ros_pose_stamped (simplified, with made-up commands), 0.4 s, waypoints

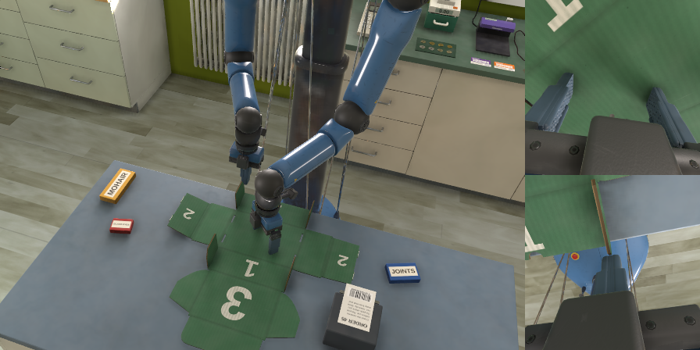R 294 -122 53, 7 0 -100, -1 -100 0, 0. L 461 -3 15, 0 0 -100, -71 -70 0, 89. Base. Camera 1298 213 1133, -68 -19 -71, -31 95 4
right_pose: {position: {x: 0.2938, y: -0.1224, z: 0.0528}, orientation: {x: -0.999, y: 0.004, z: -0.035, w: 0.001}}
right_gripper: {position: 0.0000}
left_pose: {position: {x: 0.4613, y: -0.0026, z: 0.0148}, orientation: {x: -0.923, y: 0.386, z: 0.000, w: 0.000}}
left_gripper: {position: 0.0895}
base: {forward: 0.0000, left: 0.0000, turn_left: 0.000}

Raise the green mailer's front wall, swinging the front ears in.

right_pose: {position: {x: 0.3254, y: -0.1227, z: 0.0828}, orientation: {x: -0.999, y: 0.003, z: -0.036, w: 0.002}}
right_gripper: {position: 0.0002}
left_pose: {position: {x: 0.4601, y: -0.0021, z: 0.0000}, orientation: {x: -0.924, y: 0.383, z: 0.000, w: 0.002}}
left_gripper: {position: 0.0896}
base: {forward: 0.0000, left: 0.0003, turn_left: 0.001}
